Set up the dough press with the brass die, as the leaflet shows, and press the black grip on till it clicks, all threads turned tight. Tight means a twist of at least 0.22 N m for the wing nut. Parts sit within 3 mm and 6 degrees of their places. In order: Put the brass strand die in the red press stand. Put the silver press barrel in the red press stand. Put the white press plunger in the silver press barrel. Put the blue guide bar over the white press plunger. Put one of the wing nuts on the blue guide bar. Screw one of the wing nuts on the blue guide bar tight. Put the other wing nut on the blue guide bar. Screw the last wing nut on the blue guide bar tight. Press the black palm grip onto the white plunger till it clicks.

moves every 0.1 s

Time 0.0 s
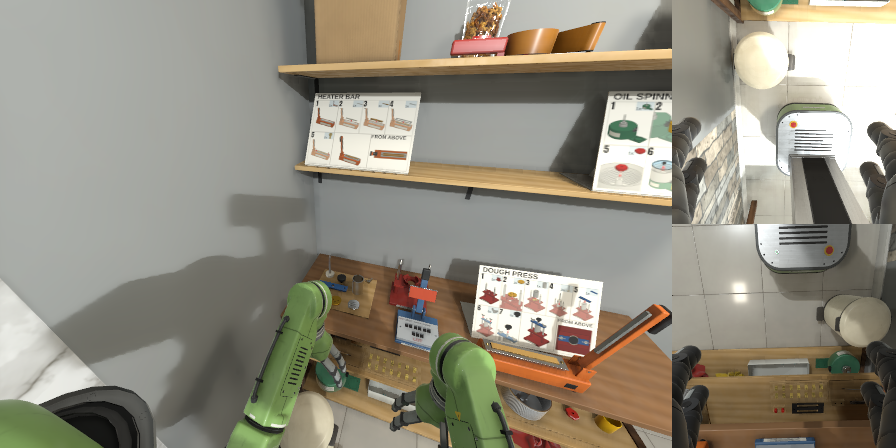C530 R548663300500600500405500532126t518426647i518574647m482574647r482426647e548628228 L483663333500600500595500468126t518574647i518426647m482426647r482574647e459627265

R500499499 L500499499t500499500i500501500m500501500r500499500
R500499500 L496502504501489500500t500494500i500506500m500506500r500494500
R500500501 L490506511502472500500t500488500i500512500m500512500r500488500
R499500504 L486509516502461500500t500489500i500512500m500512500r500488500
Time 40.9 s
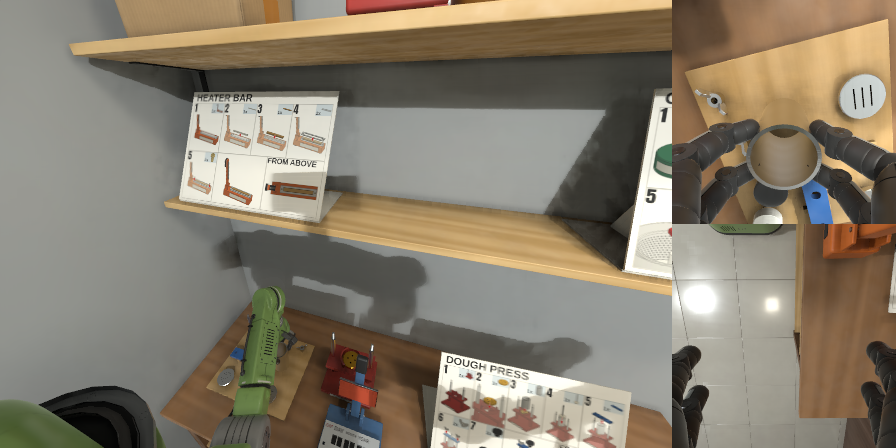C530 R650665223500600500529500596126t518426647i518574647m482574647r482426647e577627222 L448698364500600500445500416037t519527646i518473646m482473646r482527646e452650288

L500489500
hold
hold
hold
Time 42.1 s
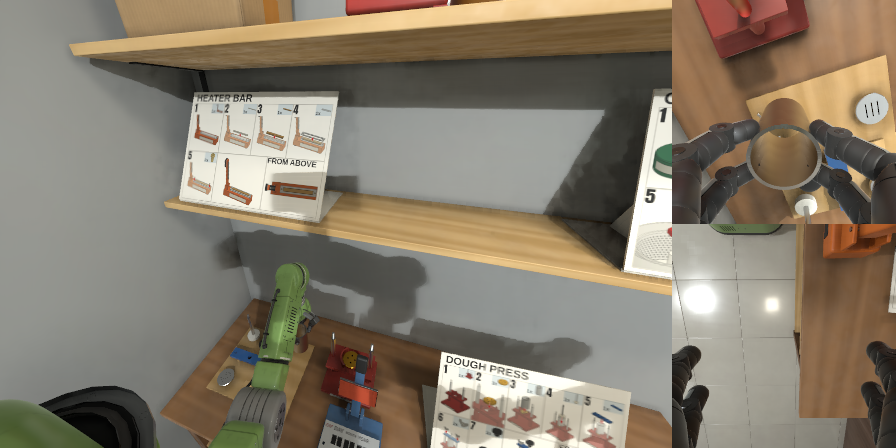C530 R650665224500600500529500596126t518426647i518574647m482574647r482426647e577627222 L469679371499600500438500422037t519527646i518473646m482473646r482527646e459642297

L545476512500506499500
L544476512500506499500
L543477511500506499500
L542479506500505500500
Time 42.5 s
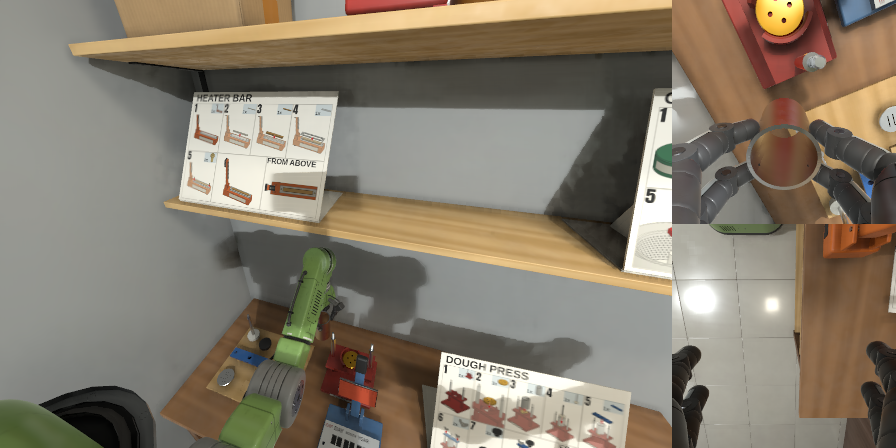C530 R650665223500600500529500596126t518426647i518574647m482574647r482426647e577627222 L488670376500600500431500427037t519527646i518473646m482473646r482527646e467634305

L541482501500504500500
L538487493501503499500
L534491485
L529497477
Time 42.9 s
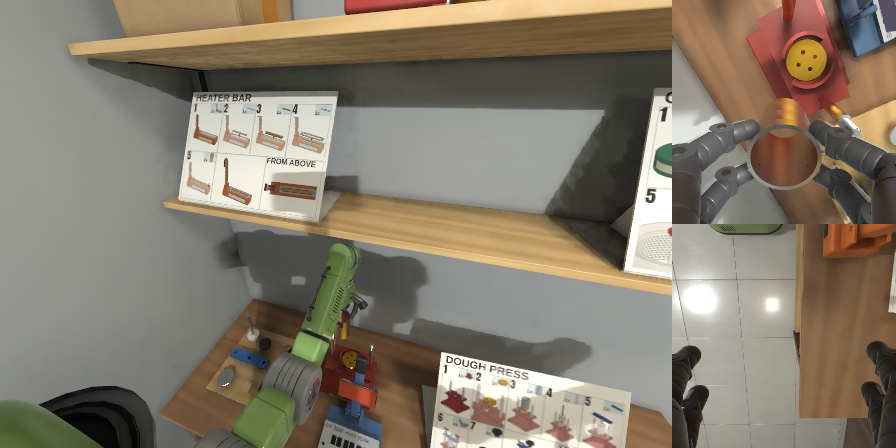C530 R649666223500600500529500596126t518426647i518574647m482574647r482426647e576627222 L504665372500600501429500430037t519527646i518473646m482473646r482527646e475630306

L524500473
L516504469
L507506469
L500507474
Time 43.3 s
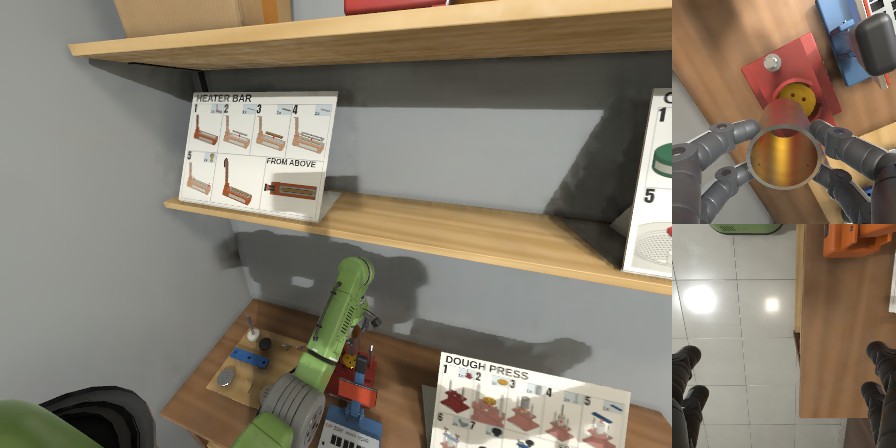C530 R649666223500600500529500596126t518426647i518574647m482574647r482426647e576627222 L511668359500600501429501430037t519527646i518473646m482473646r482527646e477633297

L496505480
L496503489
hold
Li501523492m501521493r501478493
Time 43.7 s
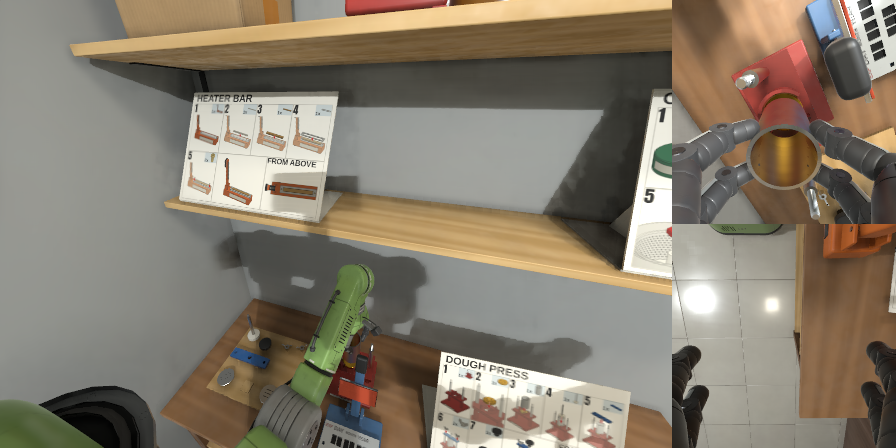C530 R650665224500600500529500596126t518426647i518574647m482574647r482426647e577627222 L510669356500600501429501430037t519527646i518473646m482473646r482527646e475635292

Li501523492m501521493r501478493
L499499499i501523492m501521493r501478493
L498502498i501523492m501521493r501478493
L498506498i501523492m501521493r501478493
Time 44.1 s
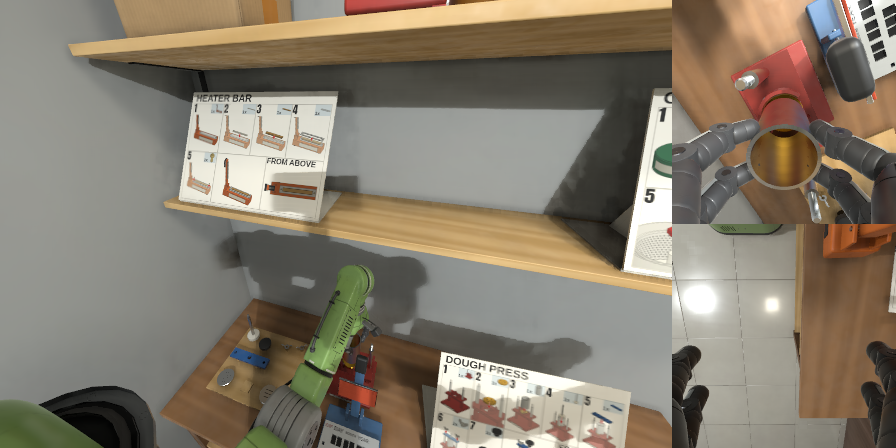C530 R649666223500600500529500596126t518426647i518574647m482574647r482426647e576627222 L510670355500600500429500430037t519527646i518473646m482473646r482527646e475635292

L499506499i501523492m501521493r501478493e500502500
L499505500i501523492m501521493r501478493e500500500
L499505500t499485495i501523492m501521493r501478493e499500500
L498505499i501523492m501521493r501478493e499501500
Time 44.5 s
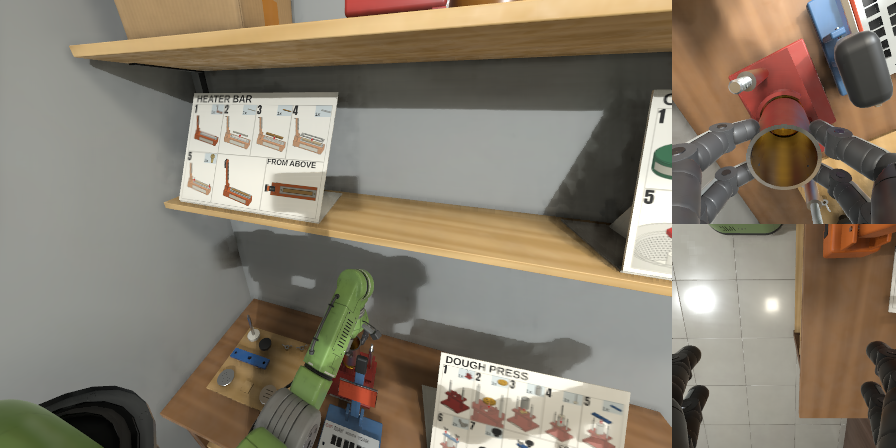C530 R649666223500600500529500596126t518426647i518574647m482574647r482426647e576628222 L510674356500600500429500430037t519527646i518473646m482473646r482527646e475637292

L499504499i501523492m501521493r501478493e499501500
L499504499i501523492m501521493r501479493e500501500
L499503499i501523492m502521493r502479493
L499502499i502523492m502521493r502478493
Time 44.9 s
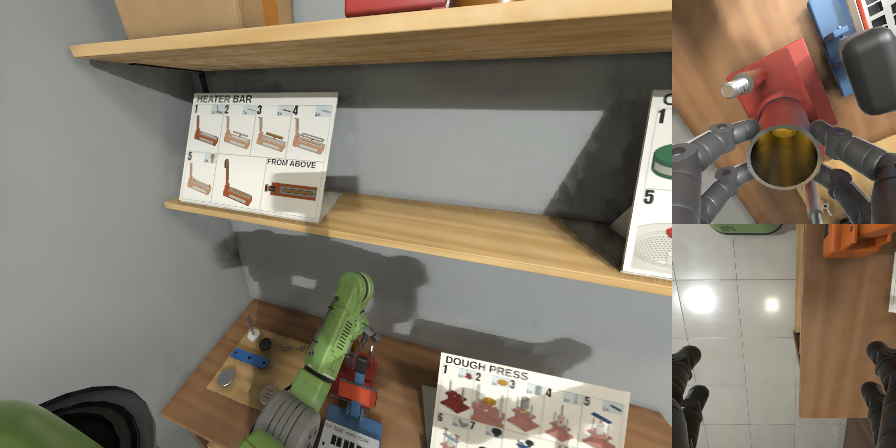C530 R649666223500600500529500596126t518426647i518574647m482574647r482426647e576628222 L510676355500600500429500430037t519527646i518473646m482473646r482527646e475638291

Li502523492m502521493r502478493
Li502523492m502521493r502478493
Li502523492m502521493r502479493
Li502523492m502521493r502479493
L498500499t499488497i501517495m501516496r501484496
Lt500496499i500506499m500506499r500494499
Lt500501500i500499500m500499500r500501500
Lt500501500i500499500m500499500r500501500
Lt500502500i500499500m500499500r500502500
Lt500502500i500499500m500498500r500502500
Lt500504500i500497500m500497500r500504500
Li500497500m500497500r500503500
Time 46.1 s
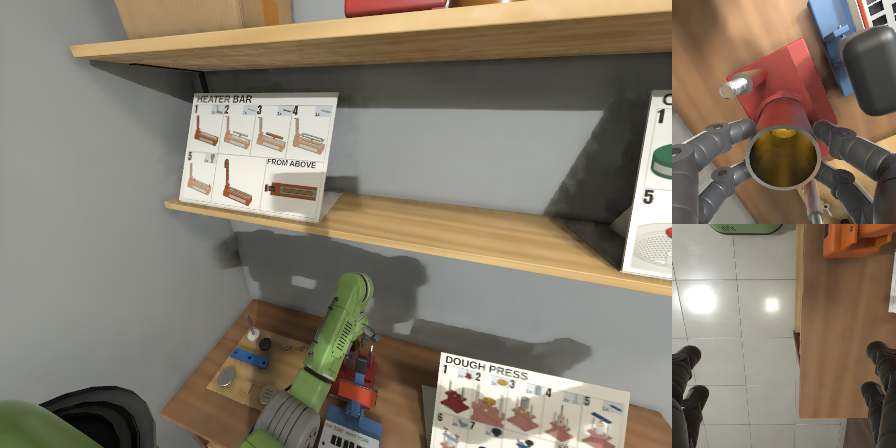C530 R649666224500600500529500596126t518426647i518574647m482574647r482426647e576628222 L510676356500600500429500430045t519531646i518469646m482469646r482531646e474638291

Lt500502500
Lt500501500
Lt500501500i500499500r500501500
Lm500499500
hold
Li500499501r500501501
Lt500501501
L499497500t500498500i500502500m500502500r500498500
L498486500t500492501i500505500m500508501r500495500
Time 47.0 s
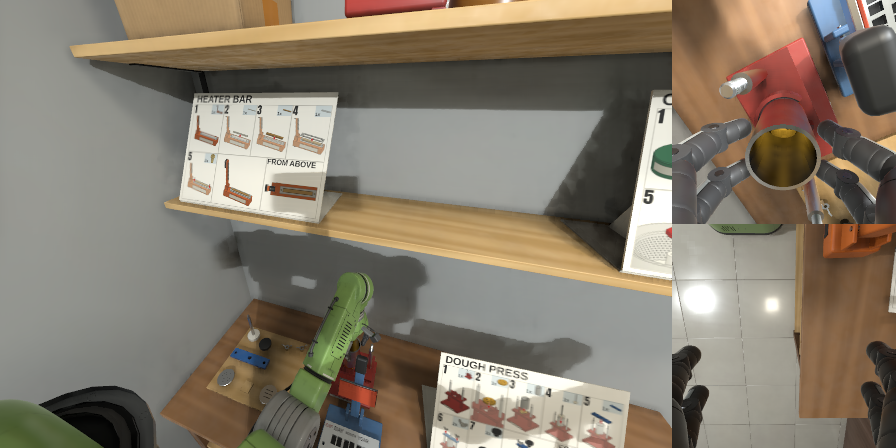C530 R650666224500600500529500596126t518426647i518574647m482574647r482426647e576628222 L510676356500600501429500430051t519533647i518466647m482467646r482533647e474638291

L496473500500501500500t500495500i500505500m500505501r500495500
L491465502498508499500t500495500i500505500m500504500r500495500
L486465504497515498500t500501500i500499500m500504500r500495500
L481471506497519498500t500498500i500502500m500502500r500498500
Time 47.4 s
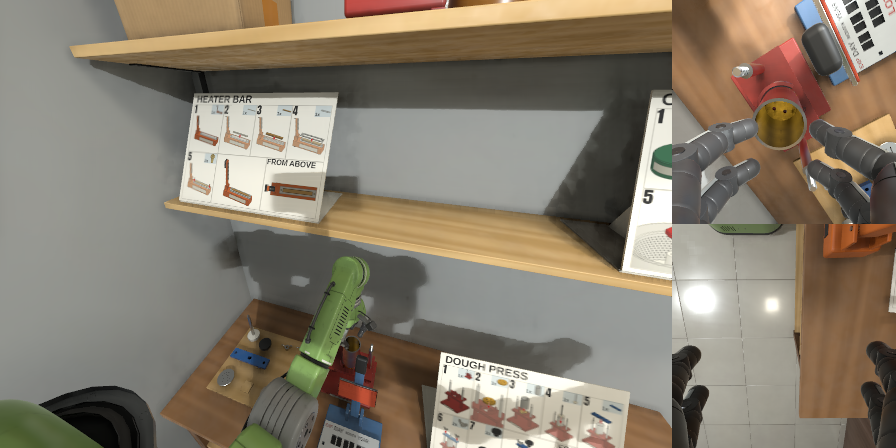C530 R649666224500600500529500596126t518426647i518574647m482574647r482426647e576628222 L507663357501600499421500439040t519527647i518471647m482473647r482527647e473628293

L477479508496520498500t500492498i500511497m500511497r500490497
L471488511495522498500t500497500i500502500m500502500r500498500
L466495513495525498500t500498500i500503500m500503500r500497500
L460500514494528498500t500502501i500499501m500497501r500502501
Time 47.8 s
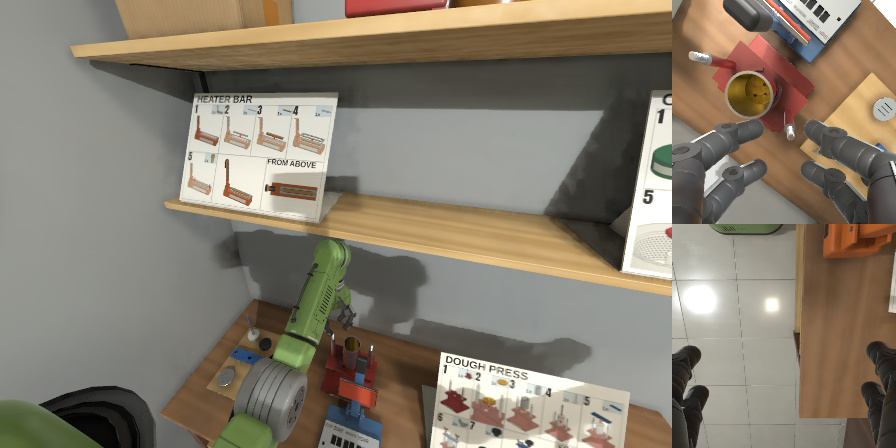C530 R650666224500600500529500596126t518426647i518574647m482574647r482426647e576628222 L495657361503600491405500468031t519523646i518476646m482478646r482523646e469617297

L455504516494531499500
L452507518493534500500
L451509519493536501500
L452510519493536502500
